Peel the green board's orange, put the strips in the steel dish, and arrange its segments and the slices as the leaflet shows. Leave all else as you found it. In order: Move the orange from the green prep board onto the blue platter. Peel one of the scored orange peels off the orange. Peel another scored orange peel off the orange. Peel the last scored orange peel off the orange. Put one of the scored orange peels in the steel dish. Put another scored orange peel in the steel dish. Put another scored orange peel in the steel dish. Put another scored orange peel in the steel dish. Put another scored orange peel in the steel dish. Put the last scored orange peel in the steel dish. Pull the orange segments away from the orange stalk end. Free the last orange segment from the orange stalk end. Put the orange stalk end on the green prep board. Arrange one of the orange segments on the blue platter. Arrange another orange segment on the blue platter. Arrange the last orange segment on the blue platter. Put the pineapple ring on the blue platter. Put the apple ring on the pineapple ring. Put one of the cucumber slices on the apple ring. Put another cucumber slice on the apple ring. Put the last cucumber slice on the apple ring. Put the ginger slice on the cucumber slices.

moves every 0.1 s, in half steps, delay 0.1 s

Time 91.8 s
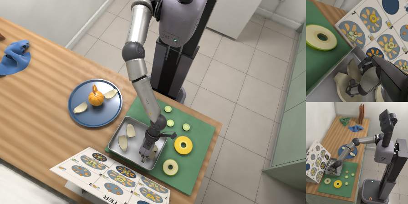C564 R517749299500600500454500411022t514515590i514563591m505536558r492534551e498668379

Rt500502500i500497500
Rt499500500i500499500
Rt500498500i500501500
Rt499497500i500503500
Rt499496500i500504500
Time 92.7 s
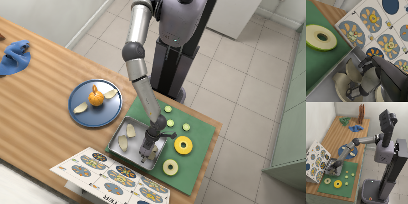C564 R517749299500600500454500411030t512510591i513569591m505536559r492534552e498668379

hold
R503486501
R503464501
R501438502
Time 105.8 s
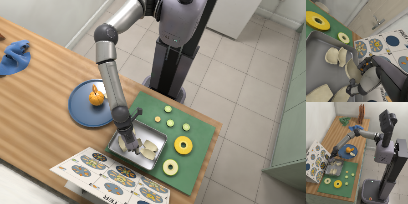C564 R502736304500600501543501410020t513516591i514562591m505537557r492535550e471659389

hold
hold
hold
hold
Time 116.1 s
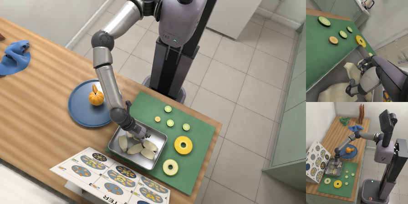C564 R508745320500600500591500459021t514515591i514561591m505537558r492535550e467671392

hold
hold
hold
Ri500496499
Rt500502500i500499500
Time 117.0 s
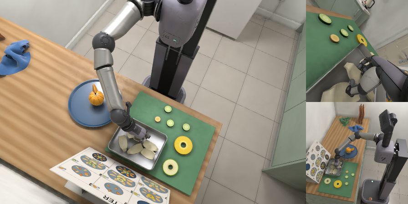C564 R508747320500600500591500459023t514514591i514562592m505537558r492535550e467673392

Rt499495500i499506500m500500502r500499502
Rt498497500m500500503r500499503
Rt500498500m500500504r500499504
hold
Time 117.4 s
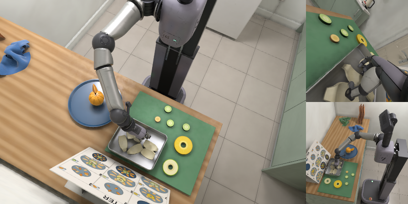C564 R508747320500600500591500459031t513509591i513568592m505536559r492534552e467673392

R503498501t501500500
R503486501m500500501r500500501
R503474501
R503464501
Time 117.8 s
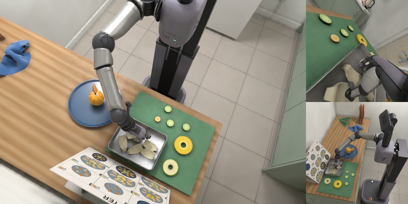C564 R508747320500600500591500459032t513509591i513569592m505536562r492534555e467672392

R503462501
R503470501
hold
hold
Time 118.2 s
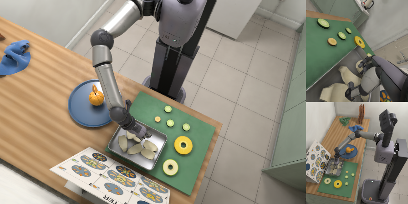C564 R508742320500600499591500459031t513509591i513569592m505536562r492534555e466669392

hold
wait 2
Rt500499502i499502503
Rt501495509i499508510
Rt502488512i500515512
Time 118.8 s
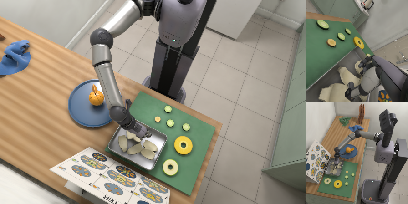C564 R508741320500600500591500459032t513509592i513570592m505536562r492534555e466668392

Rt500484509i501516508
Rt499486504i501508503
Rt500493501i501504500
Rt499497500
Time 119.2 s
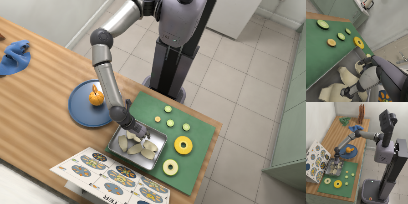C564 R508741320500600500591500459057t514493604i512588604m505536562r492534555e466668392

hold
R503496501t499502501i500497501
R503476501t500504501
R501450502t500502501i500498501e488474508
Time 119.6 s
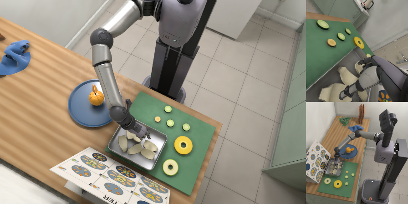C564 R508741320500600500591500459059t513491604i513588604m505536562r492534555e466668392

R489424510500498500500i500499500e477462518
R474412523500496500500
R446424547500492500500
R418446569500486500500
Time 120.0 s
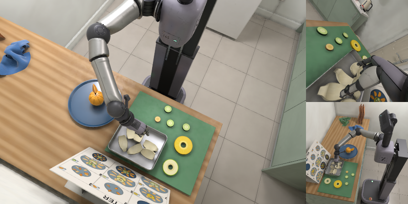C564 R506730322500600499592500460055t513493604i513583606m505536562r492534555e463664395

R395470590502484499500
R381486599502480499500
R377494604503480501500
R375498605503480501500e442508597
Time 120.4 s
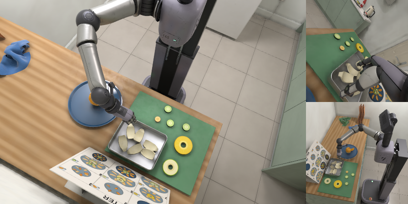C564 R490725334500600499595500468055t513492604i513582606m505536562r492534555e453659406

R375498605502480499500
R375498605500480500500
R375500605500480500500
R378502604501480502500
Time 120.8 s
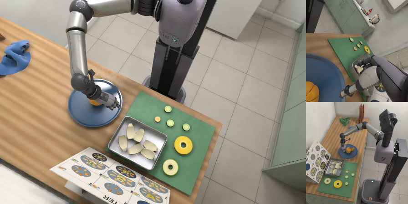C564 R470725350500600499597500478055t513492604i513582606m505536562r492534555e444660421

R398514587503482501500
R425528565
R456528538
R479520520
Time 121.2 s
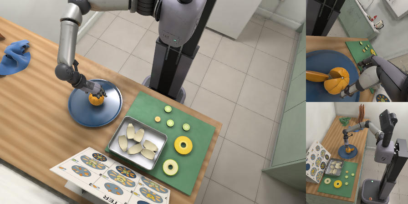C564 R455727363500600500599500486055t513492604i513582606m505536562r492534555e441661432

R492508507500498500500
hold
hold
hold
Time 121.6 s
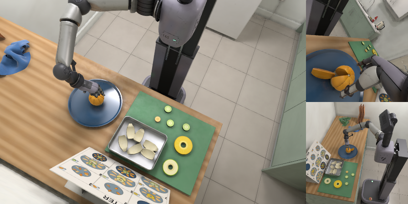C564 R453729364500600500599500487055t513492604i513582606m505536562r492534555e440662433

R504512501501506502500
R504526501501514502500
R504536501
R503536501500510500500
R503536501
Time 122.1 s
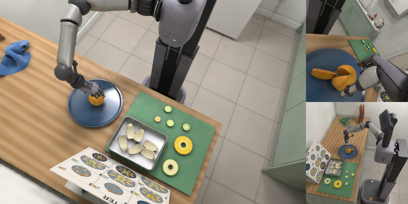C564 R453732364500600500598500483055t513492604i513582606m505536562r492534555e440663433

R503534501
R503524501
hold
hold
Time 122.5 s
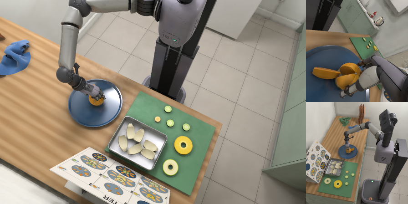C564 R453738364500600500598500481055t513492604i513582606m505536562r492534555e440665433

hold
hold
Rt500506500i500499499
Ri500498499
Rt500506500i500499499
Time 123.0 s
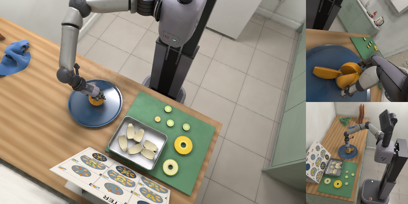C564 R453738364500600500598500481050t513495605i513580606m505536562r492534555e440665432

Rt500505500i500506499
Rt500502500i500506498
Rt500506501i500501500m500500499r500500499
Rt500508501i500496501m500500497r500500497
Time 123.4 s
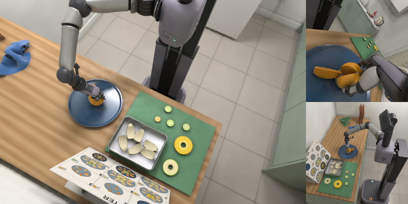C564 R453738364500600500598500481047t513499604i513581606m505536562r492534555e440665433

Rt500508501i500496501
Ri500496501m500500497
Rt500504500m500500497r500500498
Rt500502500r500500498
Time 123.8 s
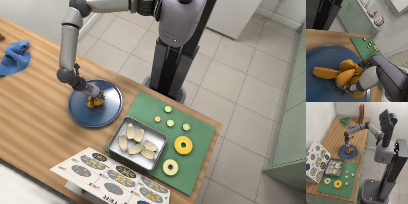C564 R453738364500600500598500481038t513506605i513578607m505537559r492534552e440665433

Rt500502500i500498500m500500497r500500498
Ri500498500r500501498
Ri500498500m500500498
Rt500502500i500498500m500501498
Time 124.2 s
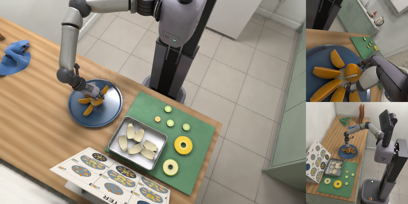C564 R453738364500600500598500481035t513508605i513576607m505537556r492534550e440665433

Rr500501499
hold
Rt500502499i500498499
hold
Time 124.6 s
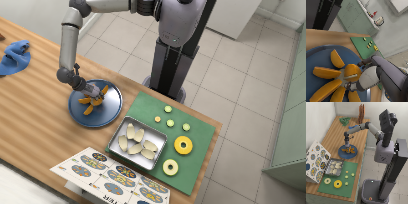C564 R453738364500600500598500481033t513510605i513575607m505538554r492535549e440665432

Rt500503499i500497499
Rt500504500i500495500
Rt500505500i500494500
Rt500505500
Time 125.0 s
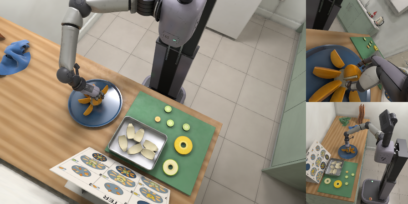C564 R453738364500600500598500481028t513514604i513571606m505538554r492535549e440665432

Rt500505499i500495499
Rt500505499i500494499
Rt500507499i500493499
Ri500494499
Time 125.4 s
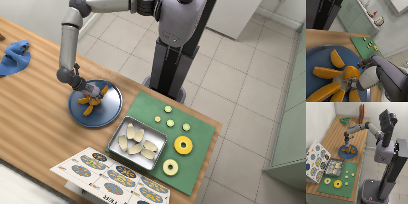C564 R453738364500600500598500481020t513519604i513566606m505538554r492535549e440665433

Rt500506499i500494499
Rt500506499i500494499
Rt500505500i500496500
Rt500504500i500497500
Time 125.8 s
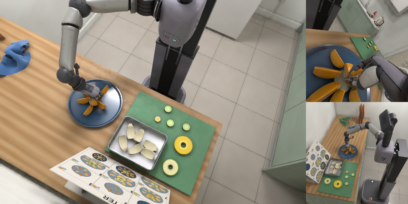C564 R453738364500600500598500481011t513525603i513559604m505538554r492535549e440665433

Rt500504500i500497500
Rt500504499i500497499
Ri500497499
Rt500503500i500497500
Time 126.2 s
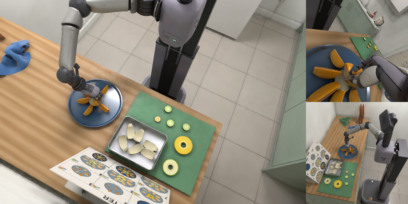C564 R453738364500600500598500481005t513529603i513555604m505538554r492535549e440665433

hold
hold
Rt499503500i500498500
Ri500497499
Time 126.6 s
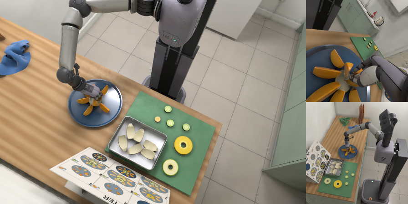C564 R453738364500600500598500481002t514531603i513553604m505537554r492535549e440665433

Rt500503499
Rt500503499i500497499
hold
Rt500498502i500501502m500499509r500498507
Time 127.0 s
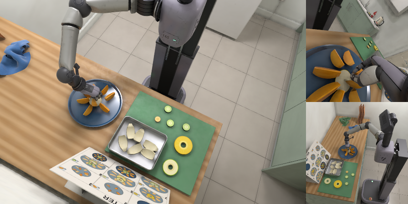C564 R453738364500600500598500481000t513534602i513550603m505537554r492535549e440665433

hold
Rt500499502i500500502
Rt499503500i500496500
Rt499504500i500494500
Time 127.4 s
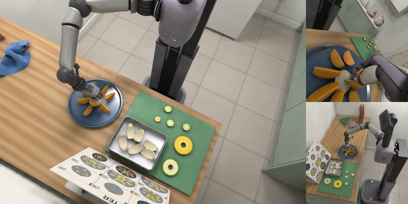C564 R453738364500600500598500481000t513533604i513551606m505536562r492533555e440665433

Ri501494500
Rt500502500i501494499
Rt501502499
Rt501507498i501492497m500500498r500501498
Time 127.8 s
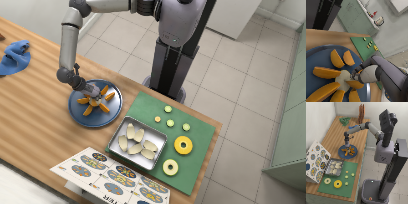C564 R453738364500600500598500481000t512535605i514545606m505536563r492533555e440665433

Rt501505498i501495498m500500497r500500497
hold
Rm500500497r500500498
Rr500501498
Rt500503499i500497499m500500498
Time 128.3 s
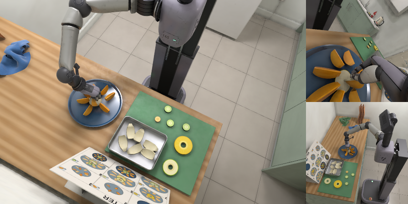C564 R453738364500600500598500481000t513536604i514545605m505537559r492534552e440665433

Rt500492502i499508502m499500500r500500501
Rt499470503i498528503m500500503r500499503
Rt500457500i498540499m500500504r500499504
Rt500463497i499534497m500500502
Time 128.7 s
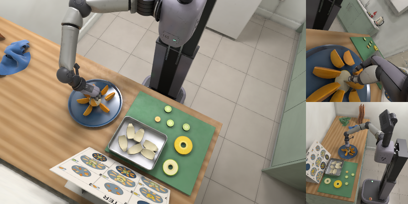C564 R453738364500600500598500481017t512520607i513561608m505536560r492534553e440665433

Rm500500502
Rt500492498i501507498
hold
R502496499
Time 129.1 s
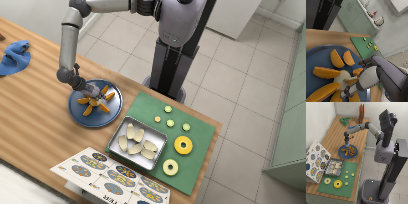C564 R453738364500600500598500481058t512491604i513587605m505536562r492533555e440665433

R502480499
R502462499
R503448501e496488518
R503446501
R503460501
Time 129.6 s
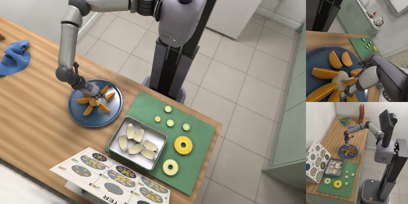C564 R453734364500600500598500481058t512491604i513586605m505536562r492533555e440664434

hold
hold
hold
hold
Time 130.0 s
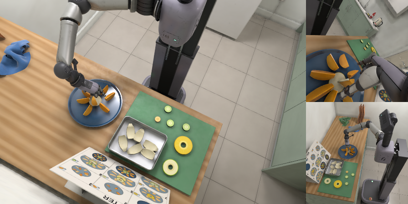C564 R453730364500600500598500481058t512491604i513586605m505536562r492533555e440663435

R501498497500528500500t500506501i500496501
R500498494500554500500t500514501i500488501
R497498491500576500500i500489500
R497496491500586500500t500510500
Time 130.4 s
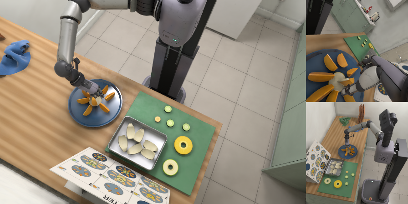C564 R453730364500600501594500466044t512500605i513577607m505536562r492533555e439662437

R496496489500588500500t500501499i500498499
R498496488500590500500t500510499i500492500m500500499r500500499
R498498488498590501500t500502500i500497500m500501500r499500500
R498498488497590499500t500510500i500490500m500500499e501492540
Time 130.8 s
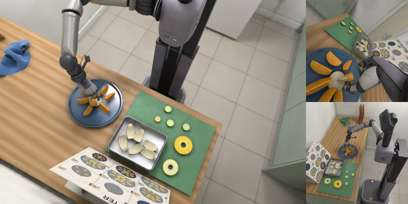C564 R452729362499600501569501427032t512509604i513570605m505536562r492533555e439661445

R498498488497590499500t500499500i500501500m500500501r500500501
R499496490497586499500
R501496491497564499500t500496500
hold
